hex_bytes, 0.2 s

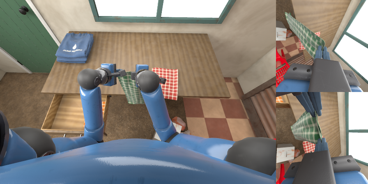R 1 501 382, -15 70 70, 2 -71 71, 3. L -97 506 390, 34 67 66, 2 -71 71, 6. Base. Camera 1658, 0 88 47, 100 0 0

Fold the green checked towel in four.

7E27598A9800800800FFF82E75E8A9800800800FAE800800800
